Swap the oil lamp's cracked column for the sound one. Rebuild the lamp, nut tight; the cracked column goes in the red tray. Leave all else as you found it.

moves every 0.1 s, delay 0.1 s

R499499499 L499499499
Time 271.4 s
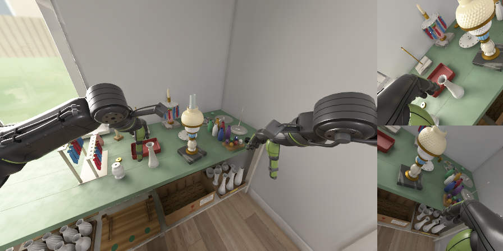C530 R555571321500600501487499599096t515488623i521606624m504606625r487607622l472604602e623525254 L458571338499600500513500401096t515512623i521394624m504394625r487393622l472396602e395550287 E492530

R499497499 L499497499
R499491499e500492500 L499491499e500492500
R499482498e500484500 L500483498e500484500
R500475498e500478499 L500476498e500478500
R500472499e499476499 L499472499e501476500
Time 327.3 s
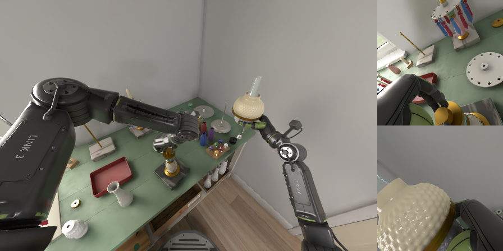C543 R565593363420511558559500581072t515505624i523592625m505593625r490543556l478541551e589623246 L476614334500600500592500461020t514472624i524437625m506436626r490457556l478458551e430539311 E501543

hold
hold
hold
L499499499499501500500t503489497i499505499m500505498
L499499499500502500500t501496499i500502499m500502499
L499499499500502500500t500501500i500499500m500499500
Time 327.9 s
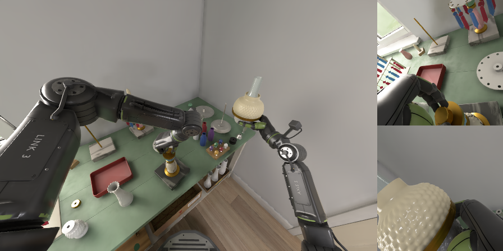C543 R565594363420511558559500581072t516505624i523592625m505593625r490543556l478541551e589623246 L476614334499600500597500475020t514471624i524436625m506436626r490457556l478458551e433539312 E501543

Rt505555483 L499499499500505499500t500503500i500497500m500497500
L499499499500520499500t500505500i500495500m500495500
L498499499500536500500t501507500i500493500m500492500r500502504l500501504e484489495
L498499498500547500500t501505500l500501503
L498498498501554499500t501502500i499497500m500497499r500502507l501502506e466488488
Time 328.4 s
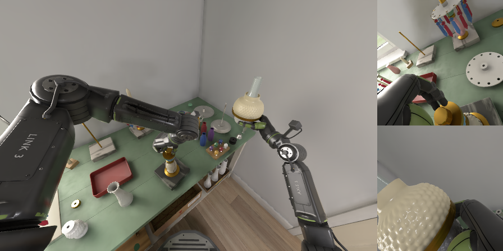C543 R565594362420511558559500581072t515505624i523592625m505593625r490543556l478541551e589623246 L476614334499600500580500441034t514478624i524430625m506428626r490458558l478459553e426535309 E501543

L498498498501556499500m501501499r500501504l500501503
L499498498500556500500r500500504l500500503e456493481
L499499498500556500500m500501500r500500502l500500502e454495477
L499499498500556499500r500500502
L499499499500553499500r500500502e463496476
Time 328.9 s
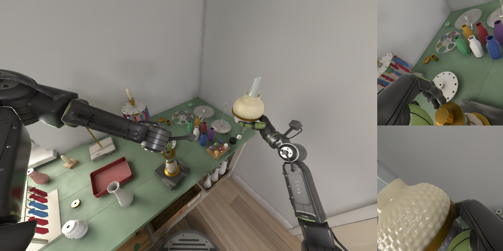C543 R565593363420511558559500581072t515505624i523592625m505593625r490543556l478541551e590623246 L476614334499600499490499400036t515479624i523428625m506428625r490459564l478460558e403531299 E501543

L499499499500550499500l501500501
L499498499500539499500r500501501e492485488
L499498500501525499500
L500499500500516499500e506484498
L499500499500514499500e516479501
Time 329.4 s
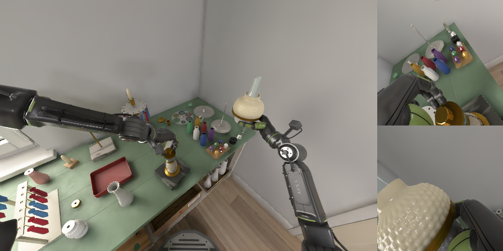C543 R566594363420511558559500581072t515505624i523592625m505593625r490543556l478541551e590623246 L476614334499600500430500429036t515479624i523428625m506428625r490460566l479461559e398526293 E501543

L499499499500514500500e518477501
L499498499500514500500e511488501
L499499500500514500500
L500499499501516500500
L499499498500521500500
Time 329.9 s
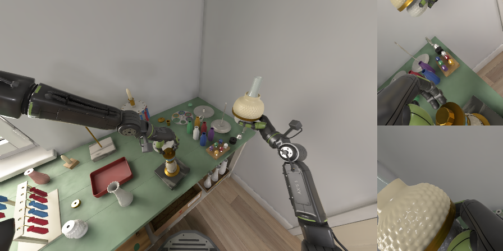C543 R565593363420511558559500581072t515505624i523592625m505593625r490543556l478541551e589623246 L476614334500600500412500452036t515479624i523428625m506428625r490460566l479461559e400523294 E501543

L497499499500527500500
L497499498500530499500
L499499498501534499500
L500499499501542499500e512528515
L501499498500549500500
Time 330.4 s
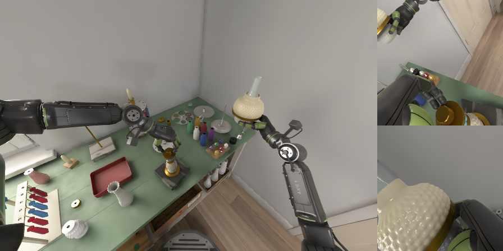C543 R566593363420511558559500581072t515505624i523592625m505593625r490543556l478541551e590623246 L476614334500600500400500504036t515479624i523428625m506428625r490460566l479461559e396544297 E501543

L501499498500553500500
L500500498500556500500e543511526
L499499498501557499500
L499498498501556500500e548503521
L498499498501556501500
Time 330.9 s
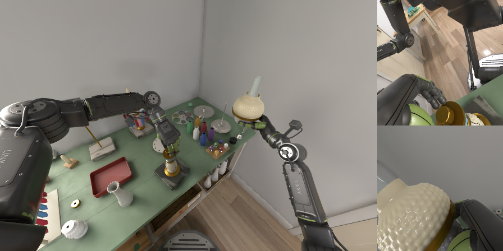C543 R565593362420511558559500581072t515505624i523592625m505593625r490543556l478541551e589623246 L477613334501600500441501581036t515479624i523428625m506428625r490460566l479461559e412550306 E501543

L498500499501557501500e546497513
L498500499501557501500
L498499499501555501500e534493506
L498499499501550501500
L498499499501540500500
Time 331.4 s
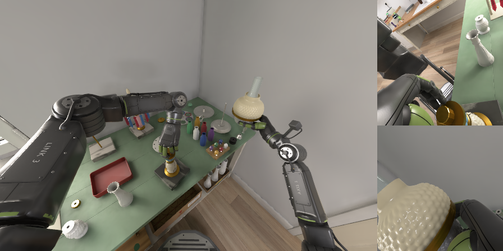C543 R565594362420511558559500581072t515505624i523592625m505593625r490543556l478541551e589623246 L476614333500600499547501588036t515479624i523428625m506428625r490460566l479461559e434548313 E501543

L498499499501522500500
hold
hold
L499499499500500500500
hold
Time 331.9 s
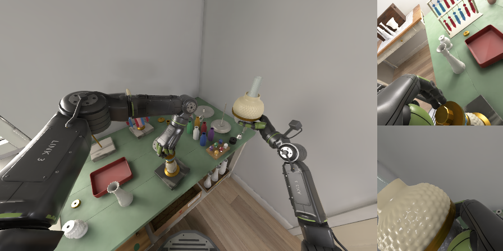C543 R565593362420511558559500581072t515505624i523592625m505593625r490543556l478541551e589623246 L476614334500600500570500572036t515479624i523428625m506428625r490460566l479461559e436548313 E501543

hold
Lt500495500i500504500m500504500
hold
Li500504500m500504500
Lt500496500i500504500m500504500
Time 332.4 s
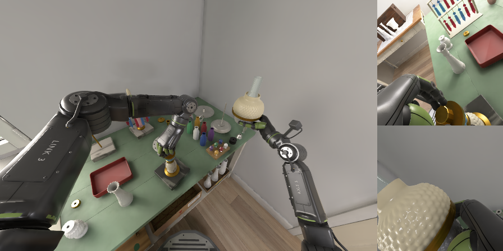C543 R565593362420511558559500581072t515505624i523592625m505593625r490543556l478541551e589623246 L476614334500600499570500572027t515474624i523432625m506432625r490460566l479461559e436548313 E501543

Rt504555483i498470497 Li500504500m500504500
Lt500497500i500504500m500504500
Lt500501500i500499500m500502500
Lt500495499i500502499
Lt501489497i499505498m500503498r500500497l500500498
Lt501488497i499506499m500504498
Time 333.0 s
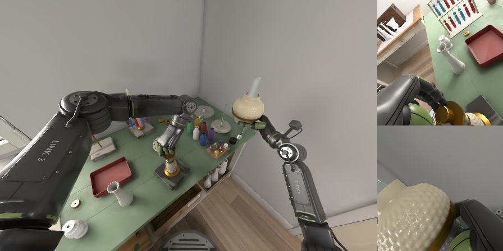C543 R565593362420511558559500581072t513505624i524591625m505593625r490543556l478541551e589623246 L476614334500600499570500572024t515473624i524434625m506435625r490460566l479461559e436548313 E501543

L499498499500495500500t501491498i499504499r500500497l501500497
L498498499500478500500i499505499r500500497e497502500
Rt507556483 L498498498500460500500m500505499r500500497l501499498
L499498498500449500500t501491498r500500497l500500498e481507498
L499498499500444500500t502490498r500500497l500500498
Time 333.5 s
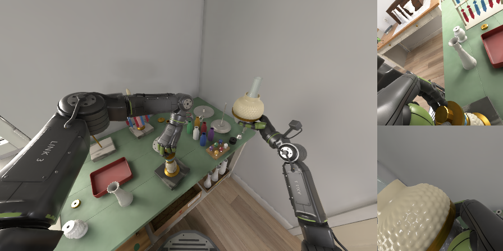C543 R565594362420511558559500581072t513505624i524591625m505593625r490543556l478541551e589623246 L476614334500600500536500593021t515471624i523435625m506435625r490460561l479460555e430550312 E501543

L499498498500444500500m500505498l500500498e465503492
L499498498500445500500i499506499r500499498l500499498
L499498499500445500500t501488497m500506498r500499498l500499498e455499483
L499498499500444500500t501487496i499507498
L499498498500444500500r500499499l500499499e456494477
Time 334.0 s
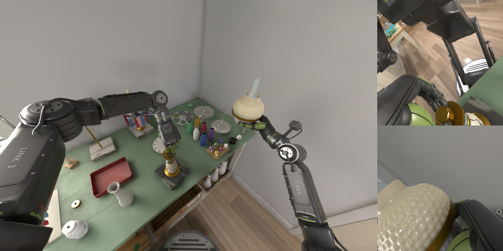C543 R566594362419511558559500581072t513505624i524591625m505593625r490543556l478541551e590623246 L476614334500600500438500578021t515471624i523434626m506435625r490460558l479459552e409550305 E501543

L499498499500445500500m500506497l500499499
L500498499500448500500r499499499e470483478
Rt508556483 L500498499500451500500
L500498499501459500500
L500498499501469499500r500498499e498473492
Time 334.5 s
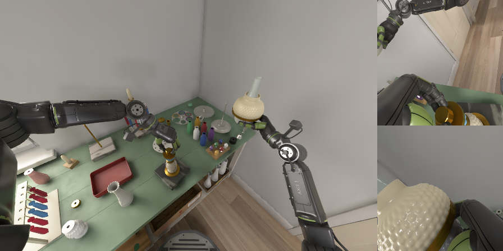C543 R566593363420511558559500581072t514505624i524591625m505593625r490543556l478541551e590623246 L476614334499600500400499495021t515471624i524435625m506435625r490459556l478458551e394540294 E501543

L500498499500476499500
L501498499500477500500
L501498499500477500500e526454501
L500498499500479500500e531454501
L500499498500483500500
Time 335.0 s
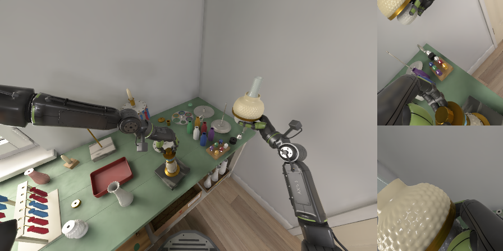C543 R566593363420511558559500581072t514505624i524591625m505593625r490543556l478541551e590623246 L476614334500600500412500452021t515471624i524435625m506436624r490457556l478458551e403520293 E501543

L500499498499485500500
L500498499500484500500
L499498499500484500500e482526501
L499498499500484500500
L500498499501485500500e490522502
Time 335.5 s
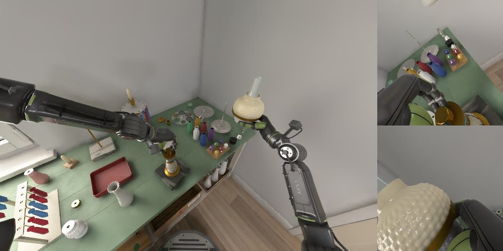C543 R566593363420511558559500581072t514505624i524591625m505593625r490543556l478541551e590623246 L476614334500600499429499429021t514471624i523435625m506435624r490457556l478458551e399526293 E501543

L500498499501478500500e493527505
L499498499500465500500
L500498500500455500500
L500498500500448500500e536507525
L500498500500444500500
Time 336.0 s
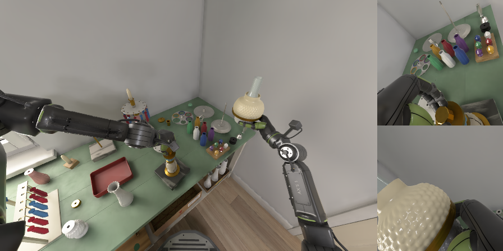C543 R566593363420511558559500581072t515505624i524591625m505593625r490543556l478541551e590623246 L476614334500600500481500402021t515472624i523436625m506436624r490457556l478458551e404535301 E501543

L500498500500444501500t503486497i499505499m499505499e549503525
L499498499500444501500e551502521
L499498499500443501500e546501516
L499497499500444501500
L499497499499451501500e532504508
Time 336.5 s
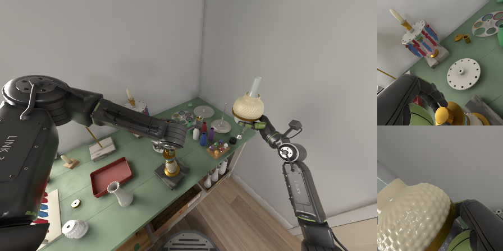C543 R565593363420511558559500581072t514505624i524591625m505593625r490543556l478541551e589623246 L476613334500600500575500434021t515471624i523435625m505436625r490457556l478458551e427538310 E501543

L498497499499460500500e525496504
L498497499500477500500
hold
L499499498
Lt500487496i500507498
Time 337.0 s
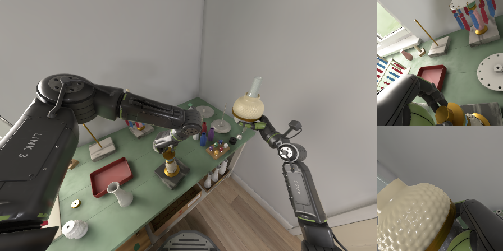C543 R565594362420511558559500581072t515505624i524591625m505593625r490543556l478541551e589623246 L476613334499600500597501475020t517471624i523435625m505436625r490457556l478458551e433537311 E501543

hold
hold
L498491501
L496479505
L491481517500503500500
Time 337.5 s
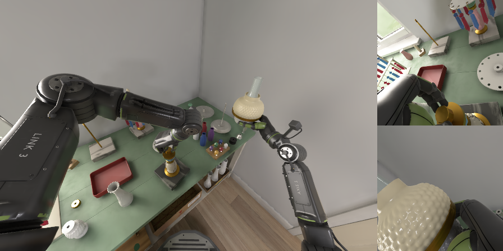C543 R565594362420511558559500581072t515505624i524591625m505593625r490543556l478541551e589623246 L476611334499600500597501475020t516471624i524435625m505436625r490457556l478458551e433535311 E501543

L485495533500507500500
L481511545500510499500e493506500
Rt508556483i497470497 L479519550500511499500
L476523549501511500500
L474524547501511500500
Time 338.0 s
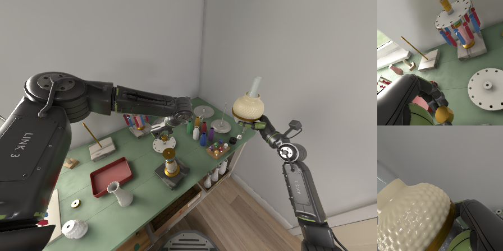C543 R565594363420511558559500581072t515505624i523591625m505593625r490543556l478541551e589623246 L469612353500600499593500463020t516471624i524435625m505436625r490457556l478458551e429536310 E501543

L468525541501512500500
L461526535501513500500t499488496m501506497e484515498
L454527525501513500500
L449527515501513499500
L447526505501512499500
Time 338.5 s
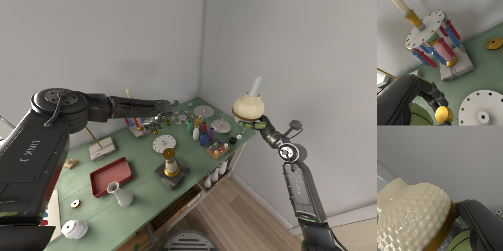C543 R565593362420511558559500581072t516505624i523591625m505593625r490543556l478541551e589623246 L448627374499600499581500442020t515471624i524435625m506435625r490457556l478458551e418547309 E501543

L445525497501511500500e458518483
L444523493501511500500e458517480
L444523491501511499500e460517476
L452524492501509500500e468519478
L464527493501506500500t502487497e481519485
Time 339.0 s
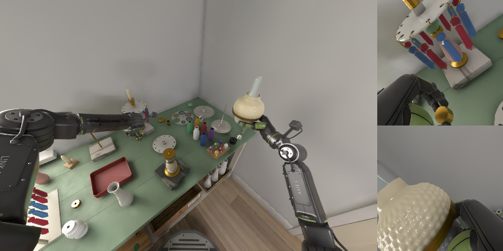C543 R566594362420511558559500581072t516505624i523591625m505593625r490543556l478541551e590623246 L419641373500600499567500426020t514471624i525435625m507435625r490457556l478458551e397556298 E501543

L477531496501504500500e495519495
L490534498e506520503
L498532498500501500500
L500527498
Rt505556483 L500517498
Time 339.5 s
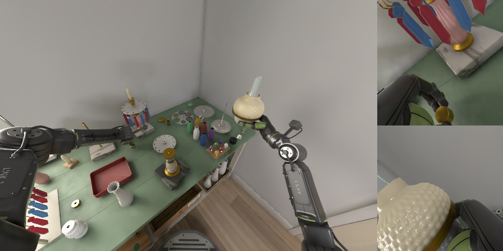C543 R566593362420511558559500581072t516505624i523591625m505593625r490543556l478541551e590623246 L411657372500600500563500422020t515471624i525435625m507435625r490457556l478458551e397564297 E501543

L500506498
hold
hold
Lm499505498
Lt501494498i499502499m500503499
L500501498500501500500t500501500i500499500m501500500
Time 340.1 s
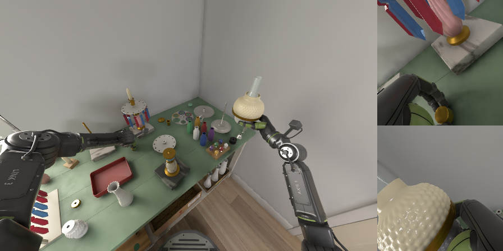C543 R566593363420511558559500581072t515505624i523591625m505593625r490543556l478541551e590623246 L411661372500600500563500422020t515471624i525436625m506436624r490457556l478458551e398567298 E501543

L499501498500502500500t500502500i500498500m501498500
L500500498500503500500t500504500i500496500m500495500
L500499498500503500500t500512500i500488500m500488500r500502502l500501502
L500496499500502500500t500525499i500477500m499476500r500501504l500501503
L499482499500502500500t500529499i500479501m500479501r500503505l501502506
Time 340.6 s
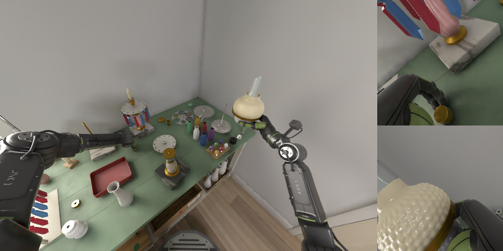C543 R566593362420511558559500581072t515505624i523591625m505593625r490543556l478541551e590623246 L411662372500600500560500420038t515480624i524426625m507426625r490458557l478459552e398567297 E501543

L500466499t500516499i499487500r500501506l500501504e491481497
L500456499500501500500t500504500m500496500l500500503e490474496
L500454499500501500500t500497501r500500504l500500502e489474493
L499452499r500500502e489475492
L499453499r500500502e491478492
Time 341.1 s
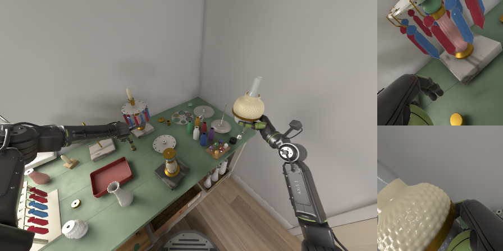C543 R566593362420511558559500581072t515505624i523591625m505593625r490543556l478541551e590623246 L411643372500600500558500418075t515499624i524409625m507409625r490460564l478460557e391554293 E501543

L500453499l501500501e492477491
L500453499r500500501
L500452499
L500452498l500501501
L500453496e496480492
